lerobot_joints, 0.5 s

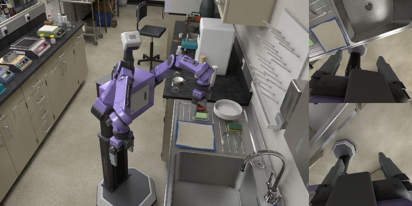R joints 160 -17 -51 100 56 -97 -22, 401 -439 374, 0 0 -100, 0 -100 0, 94. L joints 140 -11 44 39 27 -131 84, 530 -6 447, 0 0 -100, 0 -100 0, 94. Torso joints 827. Base. Camera 965 -1015 1233, -47 67 -58, 80 60 4
{"right_j1.pos": 160.0, "right_j2.pos": -16.9, "right_j3.pos": -50.7, "right_j4.pos": 99.7, "right_j5.pos": 55.8, "right_j6.pos": -97.2, "right_j7.pos": -22.5, "right_grip.pos": 100, "left_j1.pos": 140.0, "left_j2.pos": -10.7, "left_j3.pos": 44.2, "left_j4.pos": 38.5, "left_j5.pos": 26.7, "left_j6.pos": -130.8, "left_j7.pos": 83.6, "left_grip.pos": 100, "t1.pos": 827.2, "forward.pos": 0.0, "left.pos": 0.0, "turn_left.pos": 0.0}

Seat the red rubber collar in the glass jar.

{"right_j1.pos": 160.1, "right_j2.pos": -16.5, "right_j3.pos": -51.1, "right_j4.pos": 99.7, "right_j5.pos": 55.5, "right_j6.pos": -97.1, "right_j7.pos": -23.0, "right_grip.pos": 100, "left_j1.pos": 139.6, "left_j2.pos": -11.4, "left_j3.pos": 44.2, "left_j4.pos": 37.4, "left_j5.pos": 27.1, "left_j6.pos": -131.5, "left_j7.pos": 84.2, "left_grip.pos": 100, "t1.pos": 827.1, "forward.pos": 0.0, "left.pos": 0.0, "turn_left.pos": 5.5}
